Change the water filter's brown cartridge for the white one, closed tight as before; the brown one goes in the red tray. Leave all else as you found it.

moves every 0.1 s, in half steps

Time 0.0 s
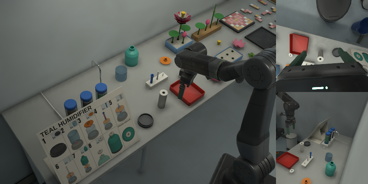C549 R572762480500600500449500414110e606654409

R501498498
B504500500
B514500500
B527500500
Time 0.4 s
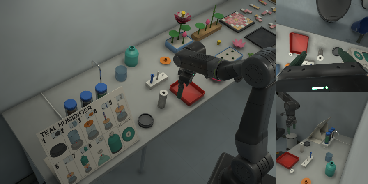C549 R571761481500600500449500414110e604654411

B540500500
B550500500
B557500500
B561500500
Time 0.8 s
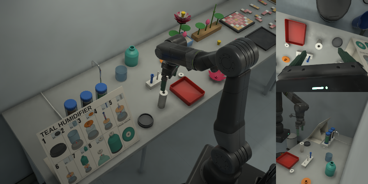C549 R550762494500600500449500414110e586654421

B561500500
B559500500
B554500500
B545500500
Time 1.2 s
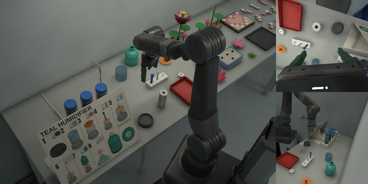C549 R528762507500600500449500414110e564654434

B534500500
B522500500
hold
hold
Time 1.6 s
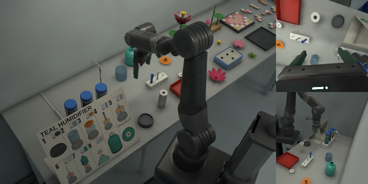C549 R521762511500600500449500414110e555654439

hold
hold
hold
hold
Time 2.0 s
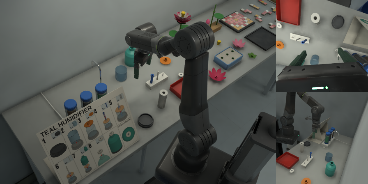C549 R522762511500600500449500414110e555654440

hold
hold
R499486497500500500470
R496470495500504500500
R485446490500512500500
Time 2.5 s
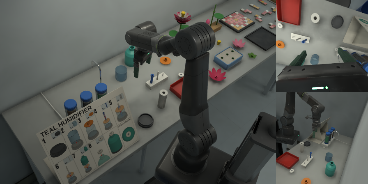C549 R521759510500600500448500415110e556654438

R470428480500524500500
R447426468500544500500
R427436458500562500500
R414452453500574500500
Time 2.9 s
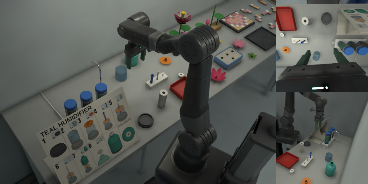C549 R510744504500600500424500435080e557652432

R409466450500582500500
R407476449500586500500
R406482447499586502500
R404490446499586502500
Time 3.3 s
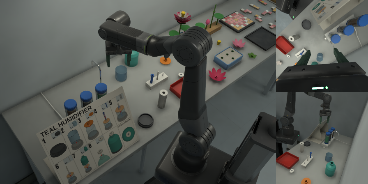C549 R490738493501600500400501492080e551653430

R403494448499588502500
R403498448501588503500
R406500447500586500500
R406504447500586500500
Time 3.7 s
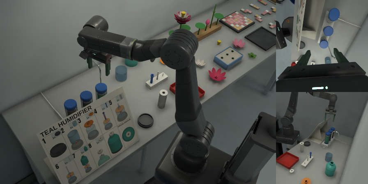C549 R468737482501600500416501555080e541656429

R405510448501586503500
R408518448501586503500
R410524449499584502500
R414538453499574502500
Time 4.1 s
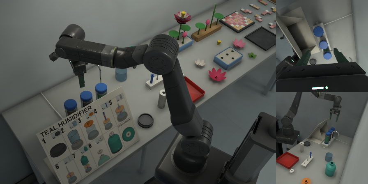C549 R447741471501600500466500594080e527662428

R423550458499562502500
R447558468499542502500
R469558482501522503500
R488544492502510501500
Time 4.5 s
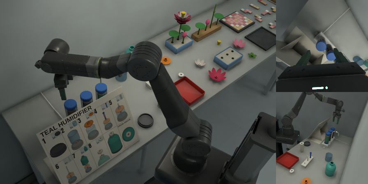C549 R434754464500600500498500600080e516668427

R496526498
R502512501
hold
R503498499
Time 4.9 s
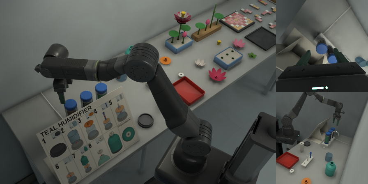C549 R434757464500600501500499600080e514670427

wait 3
R504498500
hold
R504498500
hold
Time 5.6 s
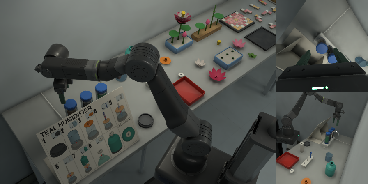C549 R434757463500600501500499600080e514669427

hold
R509506500
R516518499499500502500
R522538498
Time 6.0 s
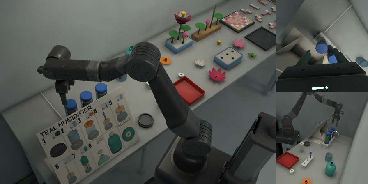C549 R436760463500600500500500600080e515669427

R524556497
R517566498
R507566499
R503554499
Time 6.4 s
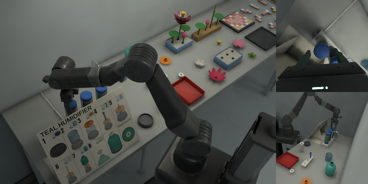C549 R439775463500600500500500600080e513671428

R503538499500500500460
R504524500500500500460
R503516499500500500460
hold
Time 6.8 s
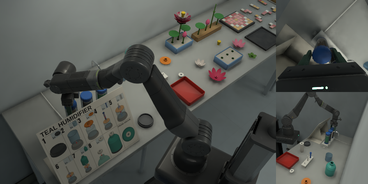C549 R439780463500600500500500600062e510673429

R502502501500500500460
R502498501500500500490
R502498501500500500490
R502498501500500500490
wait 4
R503498499500474500500
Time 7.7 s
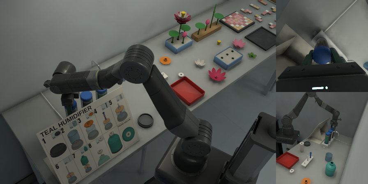C549 R439780463500600500497500600058e510673429

R503498499500444500500
R503498499500416500500
R503498499500398500500
R503498499500392500500
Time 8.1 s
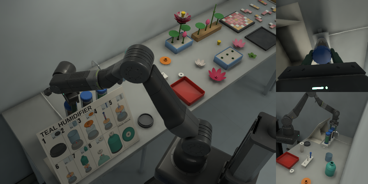C549 R439780463500600500437500578058e510673429

R503498499500392500500
R504498497500390500500
R504498497500390500500
R504498497500390500500
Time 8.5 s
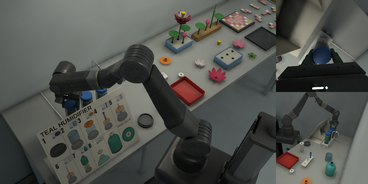C549 R438780463500600500400500507058e510673429

R505498496500390500500
R506498497500390500500
R506498497500392500500
R506498497500392500500
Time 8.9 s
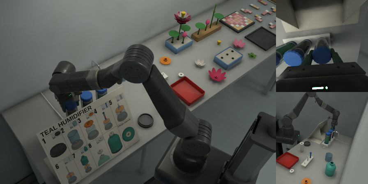C549 R438779463500600500427500432058e510673429

R506498497500390500500
R508498497500390500500
R508498497500390500500
R508498497500390500500
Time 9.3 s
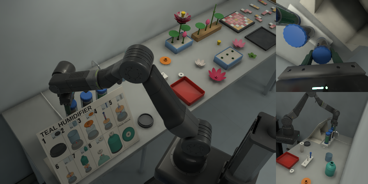C549 R438779463500600500501500400058e510673429

R507498499500392500500
R509498500500392500500
R509498500500390500500
R509498500500390500500
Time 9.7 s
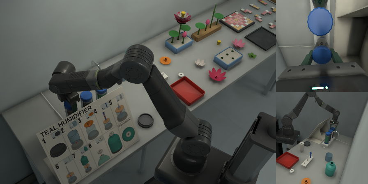C549 R438779462500600500574500433058e510673428

R508498502500390500500
R508498502500392500500
R506498501500392500500
R505498503500390500500
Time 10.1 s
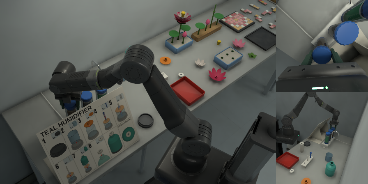C549 R438779462500600500600500509058e510672428

R505498503500390500500
R505498503500390500500
R505498503500394500500
R504498502500414500500
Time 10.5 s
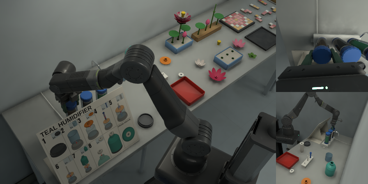C549 R439779463500600500564500577058e510672428

R504498502500440500515
R504498502500468500500
hold
hold
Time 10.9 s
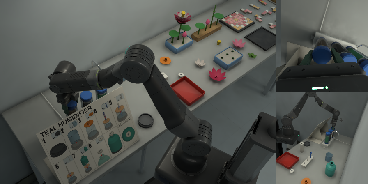C549 R439779463500600500546500589072e510672428

hold
hold
R501498498500504500500
R501498498500526500500
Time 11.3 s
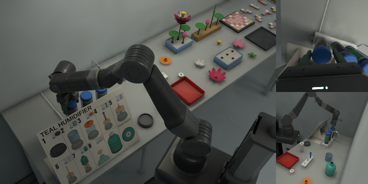C549 R439779463500600500550500587073e510672429

R502500501500552500500
R502500501500576500500
R502498501502592501500
R503498499502600501500
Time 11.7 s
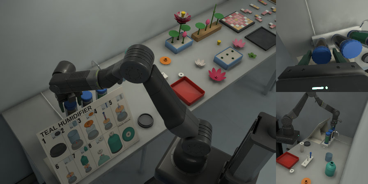C549 R439779463500600500590500543073e510673428

R503498499500600500500
R503498499499600502500
R502498501500600500500
R503498499500600500500
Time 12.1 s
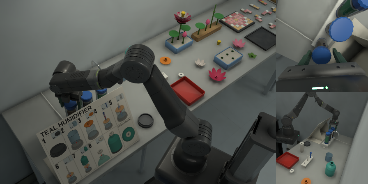C549 R439779463500600500595500470073e510672428

R503500499500600500500
R503498499500598500500
R502498501500598500500
R502498501500600500500
